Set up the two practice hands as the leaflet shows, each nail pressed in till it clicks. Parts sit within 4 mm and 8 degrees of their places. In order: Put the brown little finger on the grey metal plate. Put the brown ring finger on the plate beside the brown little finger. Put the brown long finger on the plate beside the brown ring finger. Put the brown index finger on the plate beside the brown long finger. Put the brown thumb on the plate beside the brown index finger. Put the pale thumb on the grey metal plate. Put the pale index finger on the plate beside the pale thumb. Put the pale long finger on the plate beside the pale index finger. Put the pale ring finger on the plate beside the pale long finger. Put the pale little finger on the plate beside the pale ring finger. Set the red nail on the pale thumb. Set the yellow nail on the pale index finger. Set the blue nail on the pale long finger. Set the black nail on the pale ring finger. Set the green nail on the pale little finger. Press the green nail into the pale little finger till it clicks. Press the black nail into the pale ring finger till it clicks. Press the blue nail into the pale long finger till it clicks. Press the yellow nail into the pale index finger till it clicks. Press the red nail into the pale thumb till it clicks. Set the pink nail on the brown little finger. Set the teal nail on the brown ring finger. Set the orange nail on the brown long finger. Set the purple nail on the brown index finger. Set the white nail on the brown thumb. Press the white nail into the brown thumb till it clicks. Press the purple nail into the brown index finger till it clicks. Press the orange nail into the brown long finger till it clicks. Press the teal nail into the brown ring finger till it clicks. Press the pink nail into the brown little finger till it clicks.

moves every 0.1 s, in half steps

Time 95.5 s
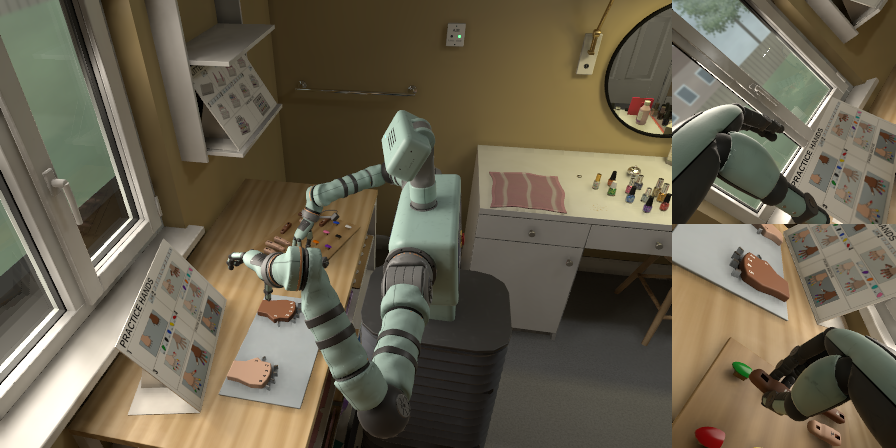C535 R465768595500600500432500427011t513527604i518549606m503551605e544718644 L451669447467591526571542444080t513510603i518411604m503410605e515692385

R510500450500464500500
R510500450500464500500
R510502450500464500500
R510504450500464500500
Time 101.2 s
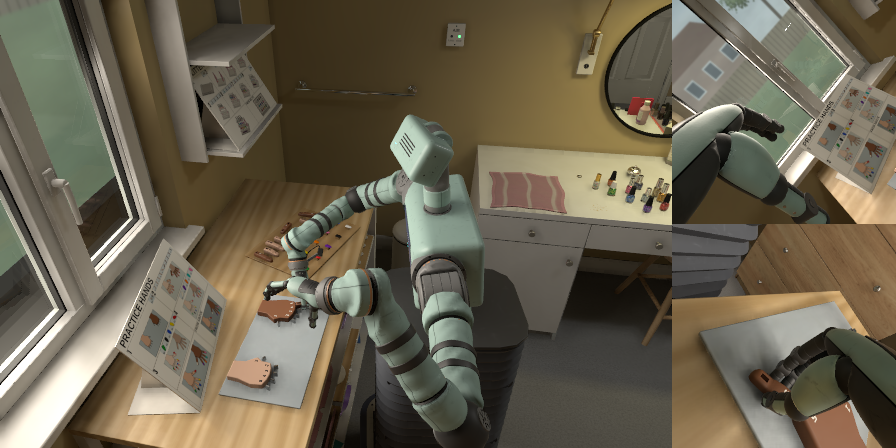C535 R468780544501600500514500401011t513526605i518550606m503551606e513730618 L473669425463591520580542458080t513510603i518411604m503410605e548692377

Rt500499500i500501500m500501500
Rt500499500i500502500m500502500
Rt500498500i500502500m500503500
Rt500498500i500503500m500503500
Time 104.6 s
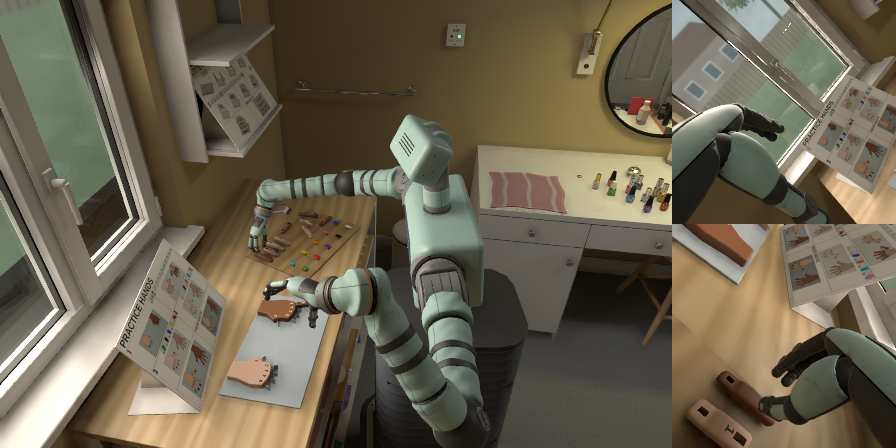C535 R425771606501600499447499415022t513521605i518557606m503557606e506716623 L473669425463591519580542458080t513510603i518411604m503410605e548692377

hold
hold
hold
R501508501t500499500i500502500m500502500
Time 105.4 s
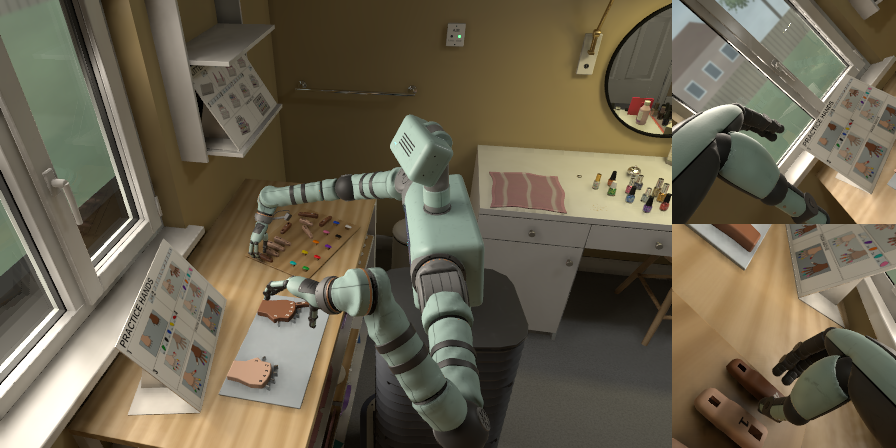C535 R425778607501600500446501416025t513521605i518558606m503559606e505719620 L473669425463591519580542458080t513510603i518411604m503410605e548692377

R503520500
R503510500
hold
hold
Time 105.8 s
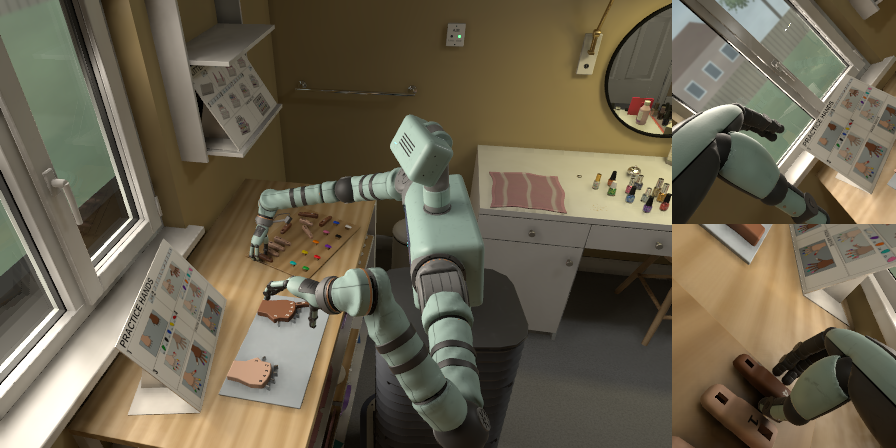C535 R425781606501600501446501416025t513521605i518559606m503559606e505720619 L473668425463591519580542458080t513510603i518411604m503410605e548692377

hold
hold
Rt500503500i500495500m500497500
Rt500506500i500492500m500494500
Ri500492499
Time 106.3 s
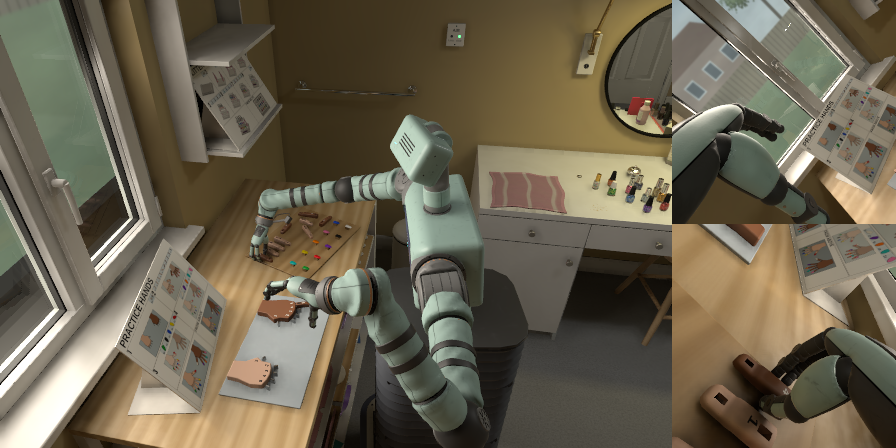C535 R425781606500600501446501416019t513524605i518554606m503557606e505720619 L473669425463591519580542458080t513510603i518411604m503410605e548692377

Rt500506500i500495499m500499499
Rt500506500i500498499
Rt501504499i500496499m500496499
Rt501507497i499492498m500495499
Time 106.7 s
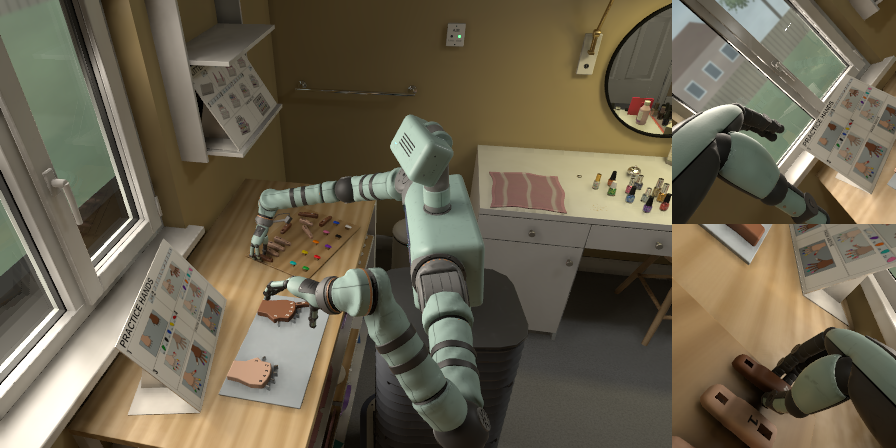C535 R425781607500600501446501416014t513527605i518552606m503555605e505720619 L473668425463591519580542458080t513510603i518411604m503410605e548692377

Rt501510496i499489497m501494499
Rt501511496
Rt501512496
Rm500497499
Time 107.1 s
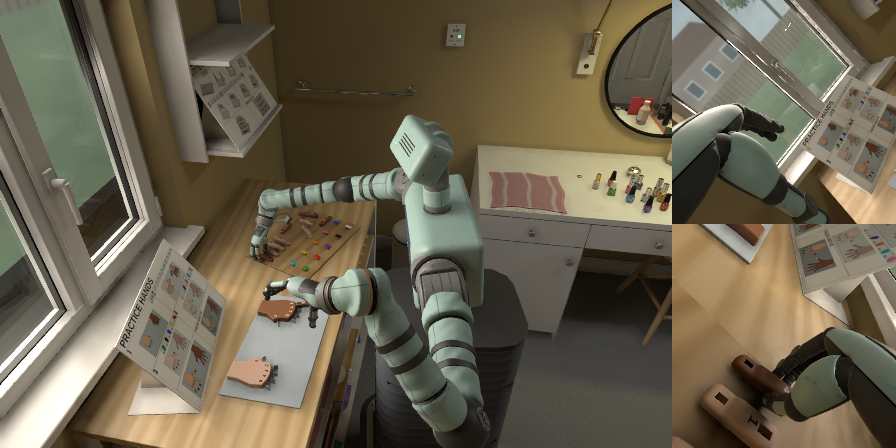C535 R425781606501600501446501416013t512526604i518551606m504553605e505720619 L473669425463591519580542458080t513510603i518411604m503410605e548692377

hold
hold
R501484501
R501468499
R509454490499496501500
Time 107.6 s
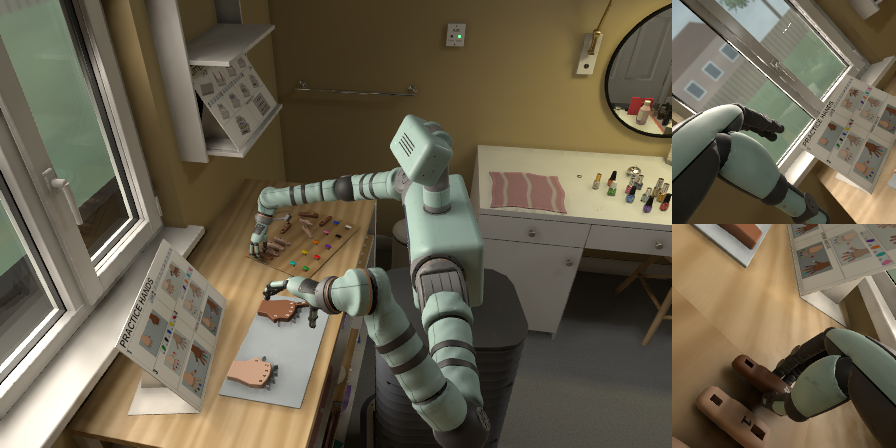C535 R424778606500600501446501416013t512526604i518551606m504553605e505719620 L473669425463591519580542458080t513510603i518411604m503410605e548692377

R518448476499492501500
R532456451500490500500
R545468428499486499500
R553478416499484499500
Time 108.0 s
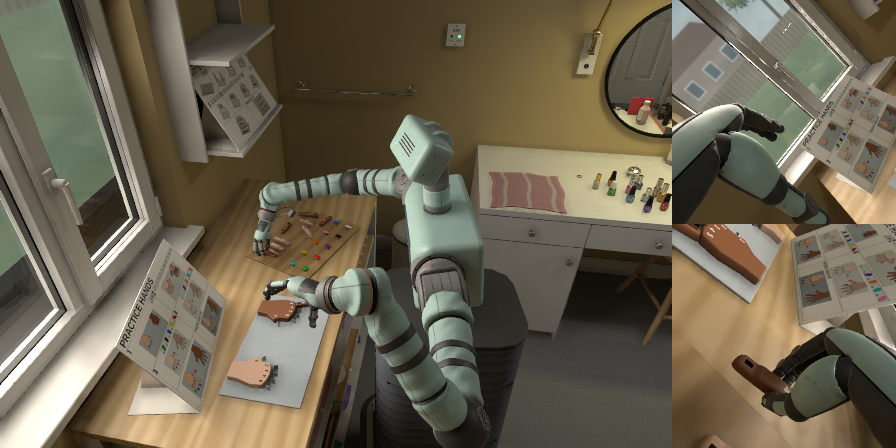C535 R431769596500600501453501412013t512526604i518551606m504553605e511717627 L473668426463591519580542458080t513510603i518411604m503410605e548692377

R556486413499482499500
R557492411499482499500
R557496411499482499500
R558498410497482500500
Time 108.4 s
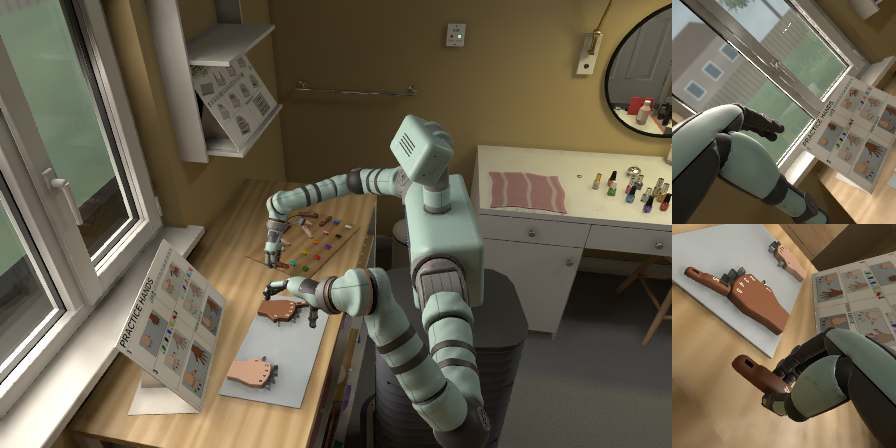C535 R443767576500600501465501406013t512527604i518551606m504553605e515718629 L473668425463591519580542458080t513510603i518411604m503410605e548692377

R557500411497484500500t502511497
R557504411499484499500
R555506410499482499500
R556508413499482499500
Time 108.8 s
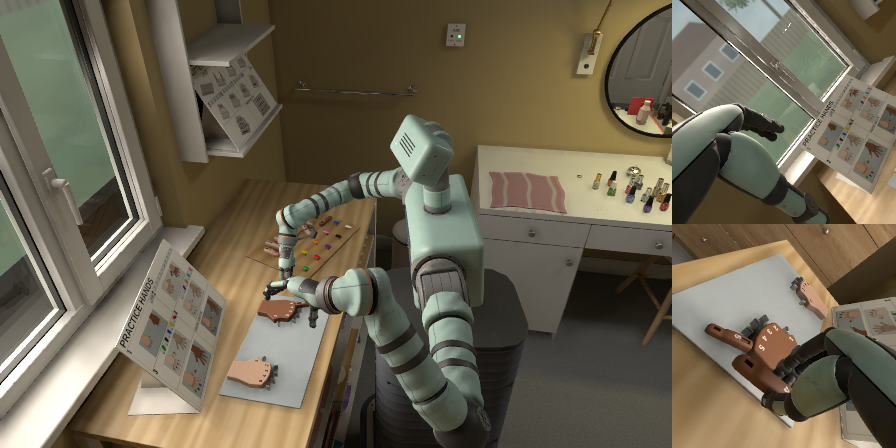C535 R455768556499600501477500403013t513526604i518551606m504553605e514722626 L473668425463591519580542458080t513510603i518411604m503410605e548692377

R553510419499484499500
R545508431499486499500
R539506441499488499500
R528506456499492499500
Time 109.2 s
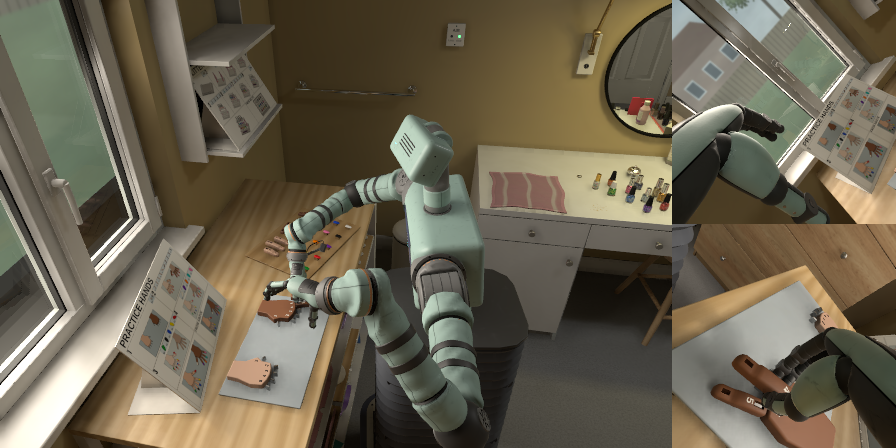C535 R465771540500600500488500401013t513526604i518551606m504553605e511726620 L473669425463591519580542458080t513510603i518411604m503410605e548692377

R520504472499494501500
R511500488
R504498498499500499500
hold
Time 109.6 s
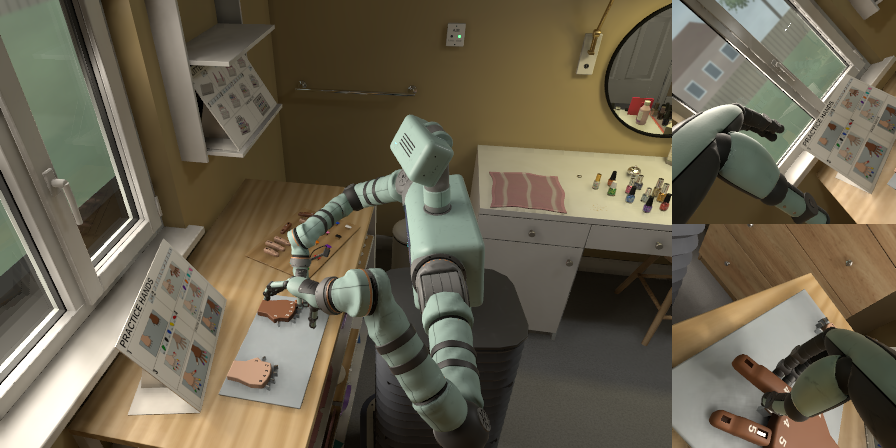C535 R468772536500600500491500400013t513526604i518551606m504553605e510728618 L473669425463591520580542458080t513510603i518411604m503410605e548692377

hold
R503500503499502501500
R503504503499504501500
R503506503497506500500
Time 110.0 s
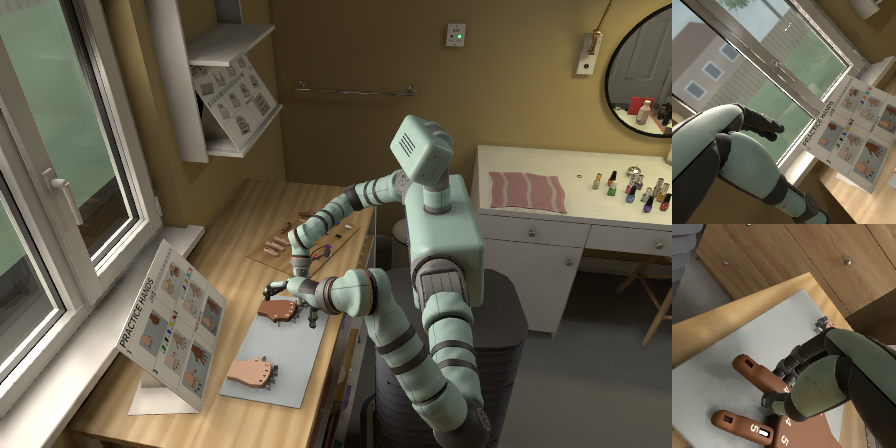C535 R468772536500600499489499401013t513526604i518551606m504553605e511729619 L473669425463591520580542458080t513510603i518411604m503410605e548692377

R502506504497508500500
R502506504497506500500
R503506503497506500500
R503510503
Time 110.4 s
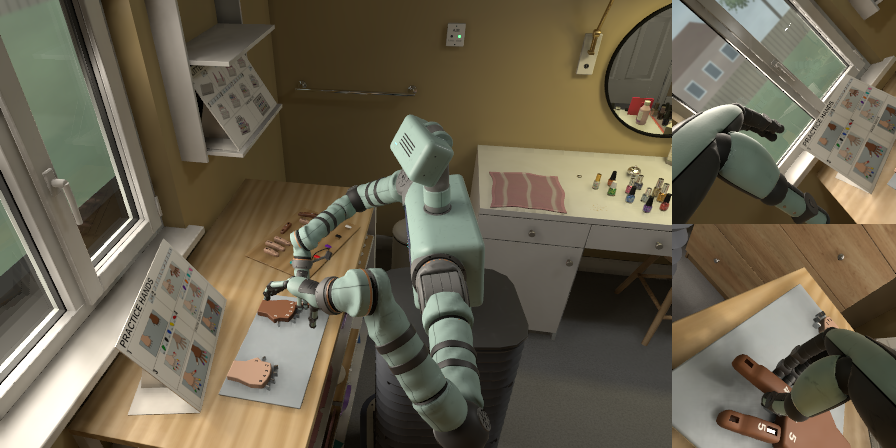C535 R468774537500600497484497401013t513526604i518551606m504553605e513730619 L473669425463591520580542458080t513510603i518411604m503410605e548692377

R501514501
R501514501
R501512501500504500500
R501510501500506500500
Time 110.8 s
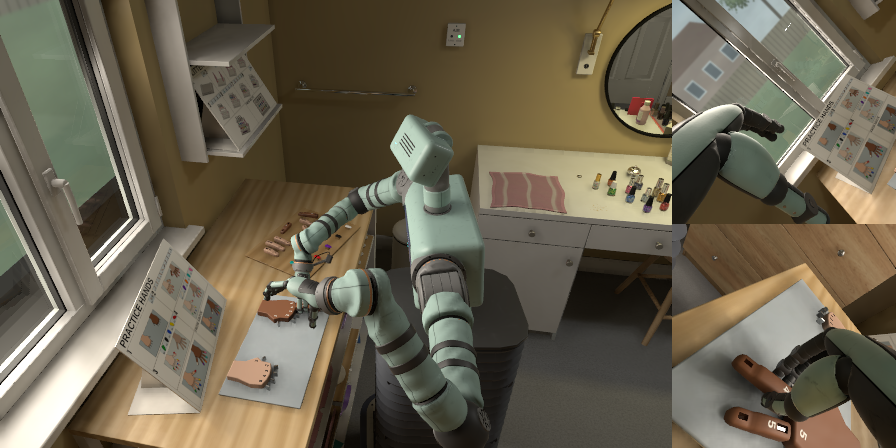C535 R468778537500600497482497402013t513526604i518551606m504552605e515732619 L473669425463591520580542458080t513510603i518411604m503410605e548692377

R503506500500506500500
R503506500
R503506500500504500500
hold
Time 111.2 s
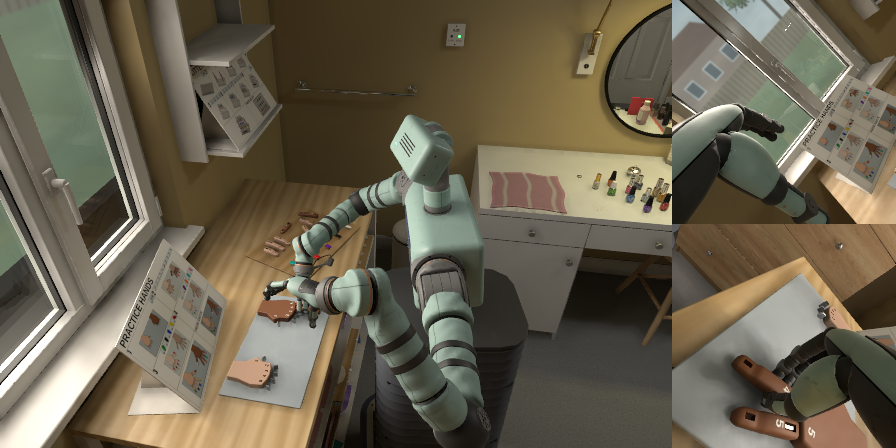C535 R468780537500600497478497402013t513526604i518551606m504552605e516733618 L473669425463591519580542458080t513510603i518411604m503410605e548692377

R501500501
hold
hold
Rt501508498i500494498
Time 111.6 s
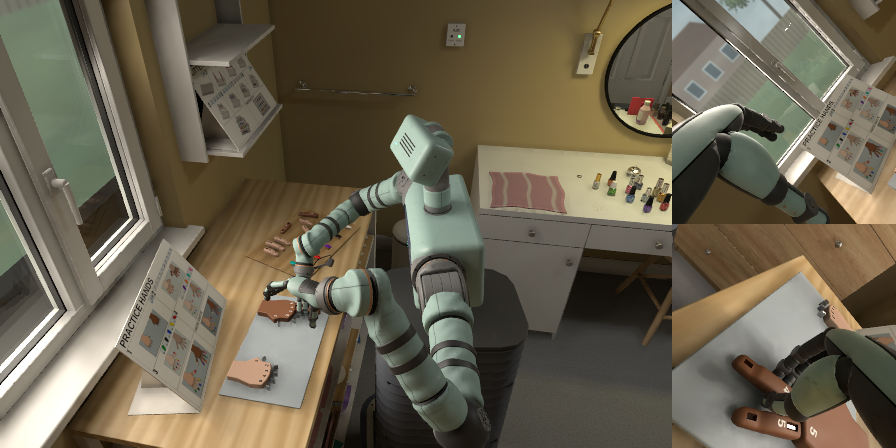C535 R468780537500600497478497402013t513526604i518550606m504552605e516733618 L473669425463591520580542458080t513510603i518411604m503410605e548692377

Rt500503499i500498499m500499499
Rt500499500i500501500m500501500
Rt500499500i500501500m500502500
Rt500499500i500502500m500502500
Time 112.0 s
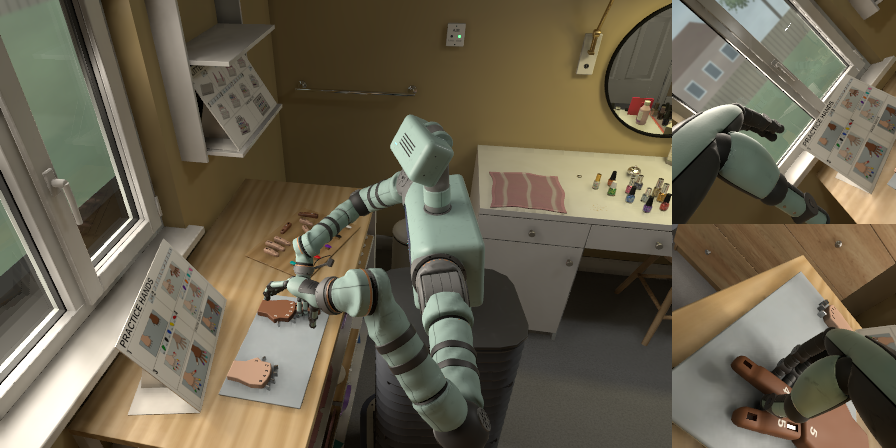C535 R468780537500600497478497402016t512524605i518552606m504554605e516733618 L473669425463591520580542458080t513510603i518411604m503410605e548692377

Rt500498500i500503500m500503500
Rt500497500m500503500
Rm500503500
Rt500499500m500503500
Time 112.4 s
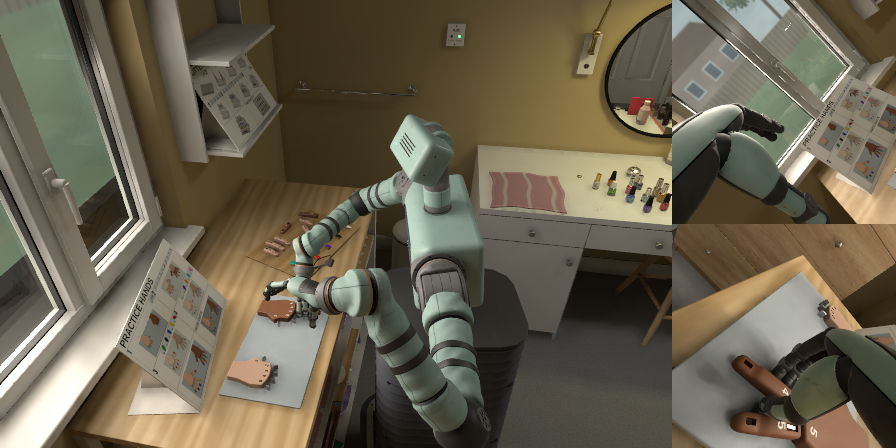C535 R468780537500600497478497402021t512522605i518555606m504557605e516733618 L473669425463591520580542458080t513510603i518411604m503410605e548692377

hold
hold
hold
R501482501
R503466503m500500501
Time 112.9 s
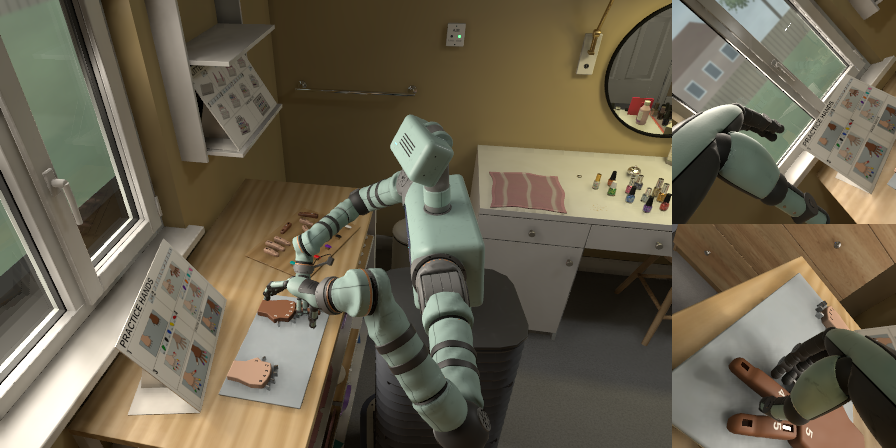C535 R468778537500600497478497402022t512522605i518555606m504558605e515733618 L473669425463591520580542458080t513510603i518411604m503410605e548692377

R506460508500508500500i500501500m500499501
R511460518500518500500t500501500i500502500m500498500
R519468530500526500500
R527476542500534500500
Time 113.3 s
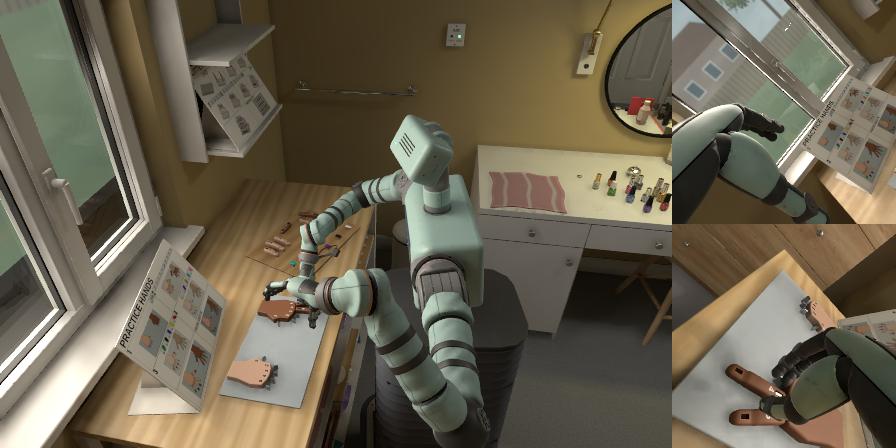C535 R471771542500600497463497407022t512522605i518556606m504557605e518729624 L473669425463591520580542458080t513510603i518411604m503410605e548692377

R530482551500536500500
R530488553500536500500
R530492553500536500500i500499500
R530494551501536499500
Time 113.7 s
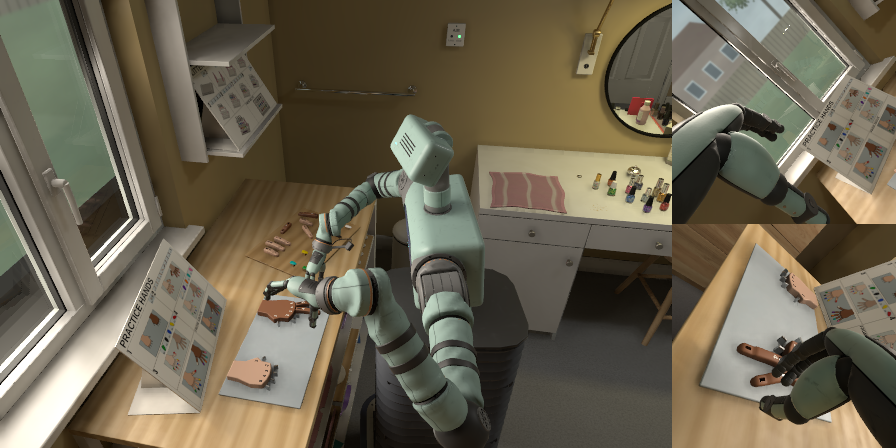C535 R477768553499600497438497422021t512523605i518556606m504557605e531726633 L473668425463591520580542458080t513510603i518411604m503410605e548692377

R529494552501536499500
R527494554500536500500
R530494553500538500500
R529494555501538501500
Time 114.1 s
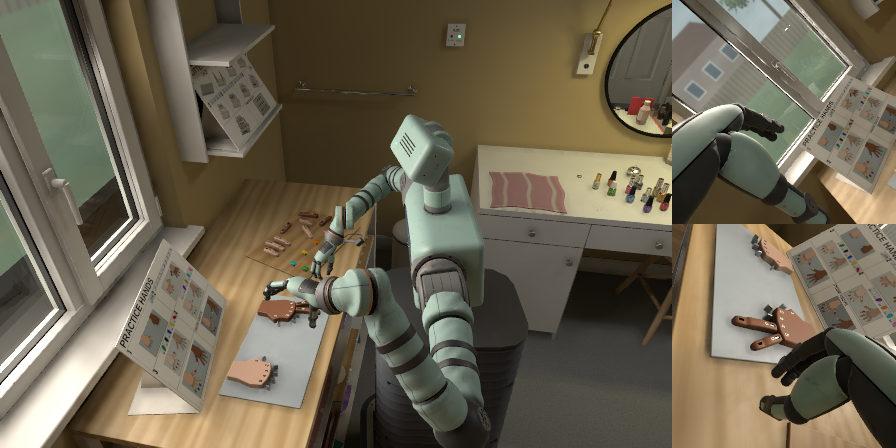C535 R483767565498600498418497443021t512523605i518556606m504557605e544722639 L473668425463591520580542458080t513510603i518411604m503410605e548692377

R526496555503536500500e559488515
R523496555501536499500
R523496555500536500500
R522496557503536500500
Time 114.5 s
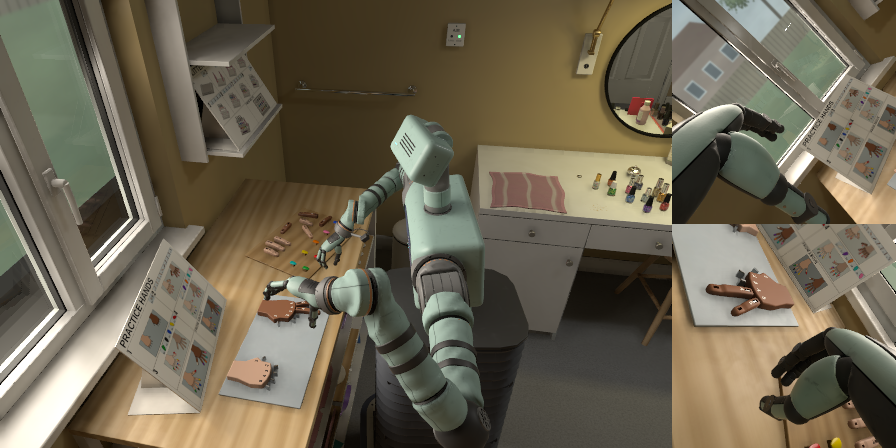C535 R488767578498600498405498468021t512523605i518556606m504557605e557718642 L473669425463591520580542458080t513510603i518411604m503410605e547692377

R519496554501536499500e556502497
R514496550500534500500e592584448
R511496547501532501500e609656386
R514500547503528500500e574602410
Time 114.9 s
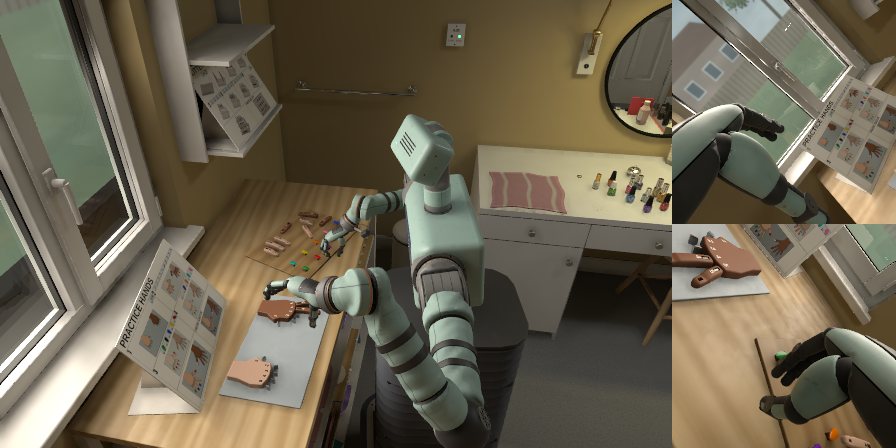C535 R491766589498600498400498493021t512523605i518556606m504557605e576733631 L474668426463591520580542458080t513510603i518411604m503410605e548692377

R514500544503526497500e532510482
R511498547501530499500e520482507
R508498555501534501500e524492497
R508498558503536500500
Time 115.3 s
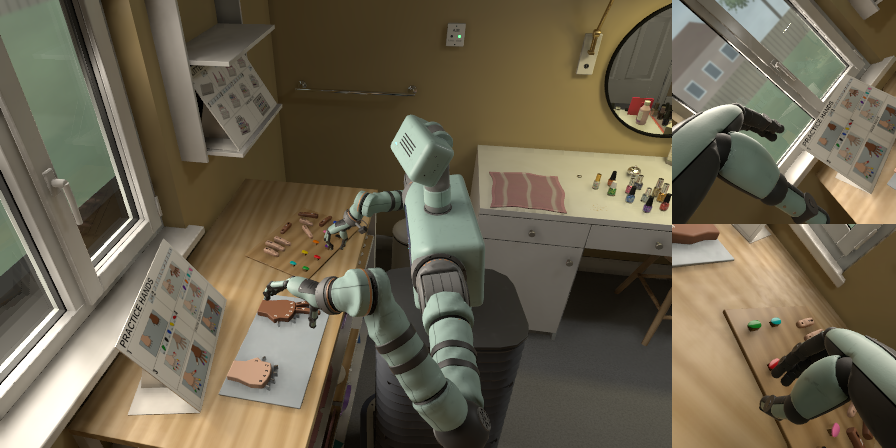C535 R493766600498600499401498517021t512523605i518556606m504557605e583734629 L473669425463591519580542458080t513510603i518411604m503410605e548692377

R506498559501538499500
R504498559500538500500
R501498559500536500500
R498498560501536499500
